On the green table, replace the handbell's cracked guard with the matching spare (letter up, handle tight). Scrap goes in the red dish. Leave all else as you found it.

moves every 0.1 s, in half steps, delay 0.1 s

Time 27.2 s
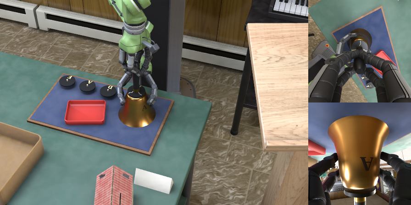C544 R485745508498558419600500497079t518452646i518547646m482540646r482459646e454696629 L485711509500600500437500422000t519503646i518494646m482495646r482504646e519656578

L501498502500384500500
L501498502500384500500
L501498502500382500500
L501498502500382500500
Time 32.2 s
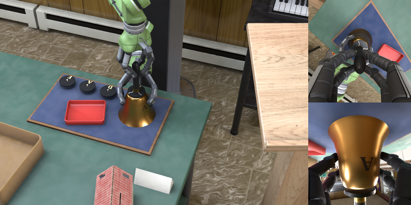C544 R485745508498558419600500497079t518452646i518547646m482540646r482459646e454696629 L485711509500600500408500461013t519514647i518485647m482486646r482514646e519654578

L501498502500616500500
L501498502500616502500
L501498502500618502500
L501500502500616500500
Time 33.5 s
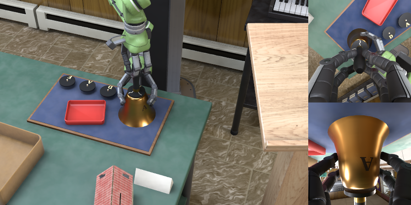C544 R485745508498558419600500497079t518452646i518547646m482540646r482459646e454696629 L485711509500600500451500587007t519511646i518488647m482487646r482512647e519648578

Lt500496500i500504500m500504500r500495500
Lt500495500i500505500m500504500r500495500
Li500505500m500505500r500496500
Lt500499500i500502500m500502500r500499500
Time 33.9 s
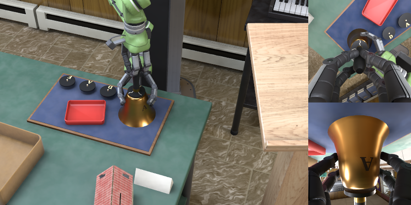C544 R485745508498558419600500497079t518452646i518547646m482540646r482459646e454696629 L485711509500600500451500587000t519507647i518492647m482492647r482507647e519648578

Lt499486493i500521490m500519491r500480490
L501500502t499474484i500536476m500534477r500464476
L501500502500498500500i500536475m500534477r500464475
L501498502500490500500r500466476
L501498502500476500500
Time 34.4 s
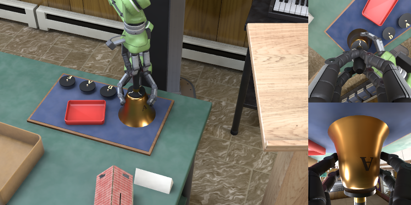C544 R485745508498558419600500497079t518452646i518547646m482540646r482459646e454696629 L485711509500600500450500587000t519504646i518494647m482495646r482504646e519648578

L501498502500442500500
L501498502500406500500t500476485
L501498502500388500500
L501498502500384500500t500473482i500538472m500537473r500463472
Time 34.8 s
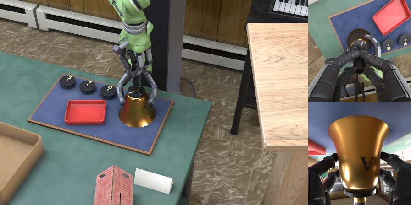C544 R485745508498558419600500497079t518452646i518547646m482540646r482459646e454696629 L485711509500600500415500553000t519504646i518494647m482494646r482504646e519650578

L501498502500382500500t499470479i500541467m500540469r500460467
L501498502500382500500t499468476i500544462m500543464r500457462
L501498502500384500500r500457463
L501498502500384500500i500544463
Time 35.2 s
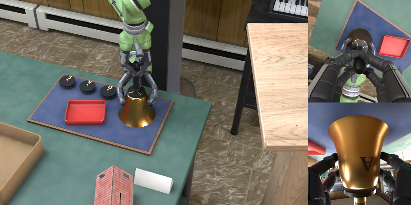C544 R485745508498558419600500497079t518452646i518547646m482540646r482459646e454696629 L485711509500600500404500474000t519503646i518494646m482495646r482504646e519653578

L501498502500382500500
L501498502500382500500t500469477
L501498502500384500500
L501498502500384500500
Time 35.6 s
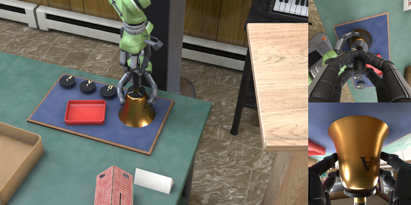C544 R485745508498558419600500497079t518452646i518547646m482540646r482459646e454696629 L485711509500600500455500411000t519503646i518494646m482495646r482504646e519656578

L501498502500384500500
L501498502500384500500
L501498502500382500500
L501498502500382500500
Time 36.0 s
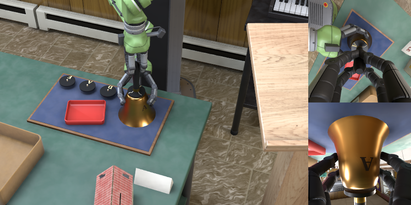C544 R485745508498558419600500497079t518452646i518547646m482540646r482459646e454696629 L485711509500600500535500406000t519503646i518494646m482495646r482504646e519658578

L501498502500382500500
L501498502500384500500
L501498502500384500500
L501498502500382500500
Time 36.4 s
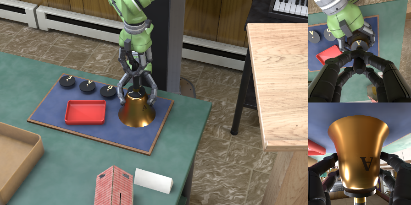C544 R485745508498558419600500497079t518452646i518547646m482540646r482459646e454696629 L485711509500600500593500462000t519503646i518494646m482495646r482504646e519660577

L501498502500382500500
L501498502500384502500
L501498502500384502500
L501500502500382500500
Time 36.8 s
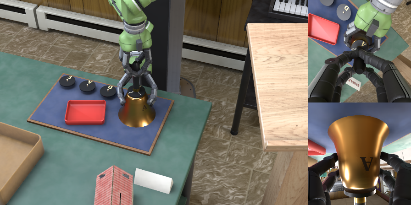C544 R485745508498558419600500497079t518452646i518547646m482540646r482459646e454696629 L485711509500600500590500543000t519503646i518494646m482495646r482504646e519661577

L501498502500382500500
L501498502500382500500
L501500502500384502500
L501500502500390502500
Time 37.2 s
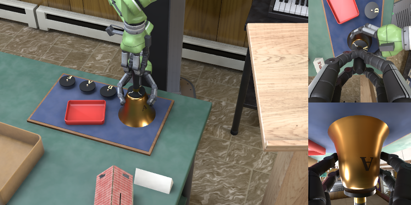C544 R485745508498558419600500497079t518452646i518547646m482540646r482459646e454696629 L485711509500600500528500596000t519503646i518494646m482495646r482504646e518661577

L501498502500430500500
L501498502500472500500
Lt499471479i500542466m500540468r500459467
Lt499476485i500536475m500534477r500465476
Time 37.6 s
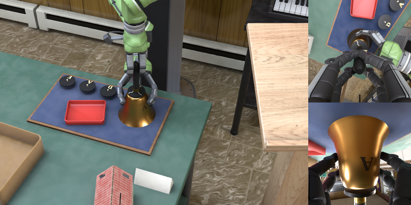C544 R485745508498558419600500497079t518452646i518547646m482540646r482459646e454696629 L485711509500600500487500599000t519503645i518494646m482495646r482504646e519662577

Lt499477486i500534477m500532479r500467478
L501498502500502500500t499485491i500525485m500524486r500476485
L501498502500506500500t500499498i500507495m500506496r500495496
L501498502500512500500t500509500i500493499m500493500r500508500
L501498502500524500500t500510501i500492500m500491501r500510500
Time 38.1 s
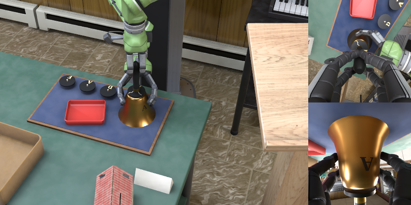C544 R485745508498558419600500497079t518452646i518547646m482540646r482459646e454696629 L485711509500600500490500599000t519505646i518494646m482494646r482505646e519662577

L501498502500558500500r500508501
L501498502500594500500i500494501
L501500502500612500500i500498500
L501498502500616500500i500499500
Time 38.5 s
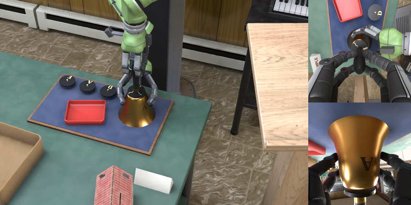C544 R485745508498558419600500497079t518452646i518547646m482540646r482459646e454696629 L485711509500600500537500593012t519514647i518486646m482486647r482514646e519661577

L501498502500616500500
L501498502500616500500
L501498502500616500500
L501500502500616500500
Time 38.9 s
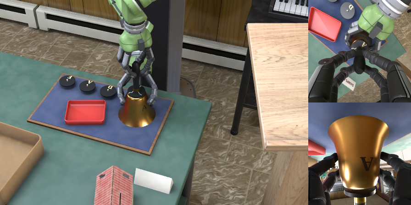C544 R485745508498558419600500497079t518452646i518547646m482540646r482459646e454696629 L485711509500600500593500536013t519514647i518486646m482486647r482514647e519661577

L501498502498618500500
L501500502498618500500
L500498502500616500500
L501500502500616500500
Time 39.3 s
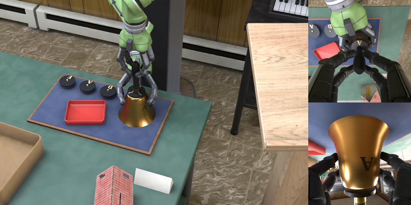C544 R485745508498558419600500497079t518452646i518547646m482540646r482459646e454696629 L485711509500600499589500455013t519514647i518486646m482486647r482514647e519660578

L501498502500616500500
L501498502500616500500
L500496502500616500500
L501498502498616500500
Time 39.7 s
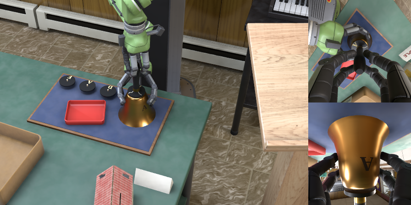C544 R485745508498558419600500497079t518452646i518547646m482540646r482459646e454696629 L485711509500600500527500404013t519514647i518486646m482486647r482514647e519658577

L501500502498616500500
L501500502500616500500
L501498502500616500500
L501498502500616500500
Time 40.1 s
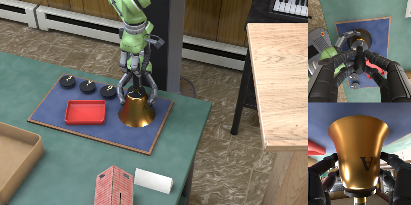C544 R485745508498558419600500497079t518452646i518547646m482540646r482459646e454696629 L485711509500600500447500415013t519514647i518486646m482486647r482514647e519656578

L501498502500616500500
L501498502500616500500
L501498502498616500500
L501498502500616502500
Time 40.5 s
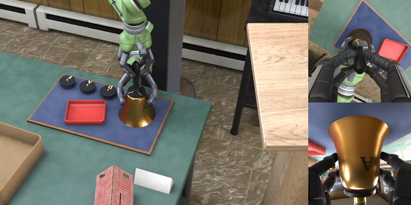C544 R485745508498558419600500497079t518452646i518547646m482540646r482459646e454696629 L485711509500600500402500481013t519514647i518486646m482486647r482514647e519653578

L501498502500618500500
L502500500500618500500
L501500502500616500500
L501498502500608500500
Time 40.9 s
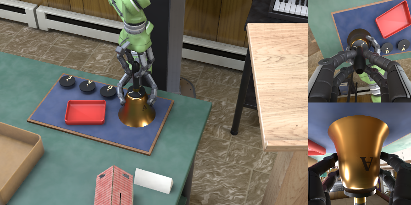C544 R485745508498558419600500497079t518452646i518547646m482540646r482459646e454696629 L485711509500600500420500560013t519514647i518486646m482486647r482514647e519650578

L501498502500570500500
L500498502500528500500
hold
hold
